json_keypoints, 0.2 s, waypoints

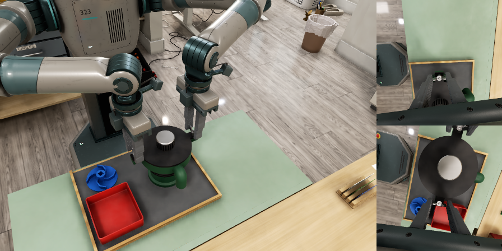R 639 -96 167, 0 0 -100, 100 10 0, 40. L 639 90 168, 0 0 -100, 99 10 0, 36. Base. Camera 1121 -231 781, -59 37 -72, 49 87 5
{"right": {"points": [638.7, -96.0, 287.3, 609.0, -99.1, 167.3, 668.6, -93.2, 167.4]}, "left": {"points": [639.0, 90.8, 288.0, 666.6, 93.3, 168.0, 611.0, 87.7, 168.1]}, "base": [0.0, 0.0, 0.000]}

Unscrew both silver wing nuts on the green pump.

{"right": {"points": [639.2, -96.2, 287.3, 604.3, -99.8, 167.3, 673.8, -93.0, 167.3]}, "left": {"points": [639.5, 90.5, 287.9, 673.9, 93.8, 167.8, 604.5, 86.7, 168.0]}}
